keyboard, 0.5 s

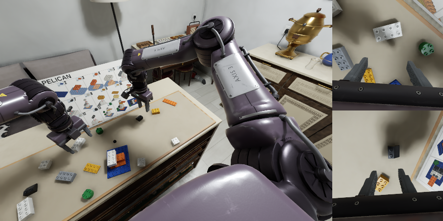R -122 488 475, 0 100 0, -82 0 57, 44. L -378 496 266, 0 100 0, 45 0 89, 82. Base. Camera 581, 0 73 68, 100 0 0

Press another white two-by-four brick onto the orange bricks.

L> a53 f27 w20 q16
